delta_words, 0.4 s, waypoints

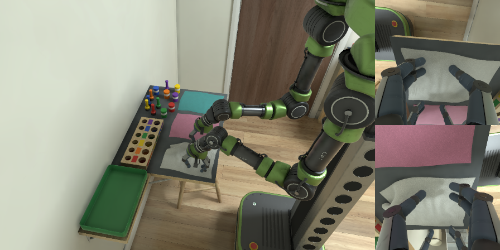R 69 1007 926, -5 100 -5, 98 4 -20, 45, tips 0 -31 146, 12 31 147, -12 31 147. L 38 1007 784, -3 100 6, -98 -5 19, 45, tips 0 31 146, 12 -31 147, -12 -30 147. Base. Camera 1045, 0 69 72, 100 0 0

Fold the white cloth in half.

R left 40 down 5 away 12 tipaway 3 cw 1 tipright 3 open 1t500500500i500500500 L left 38 down 5 away 11 tipnear 3 tipright 2 open 1t500500500i500500500m500500500 B500500500
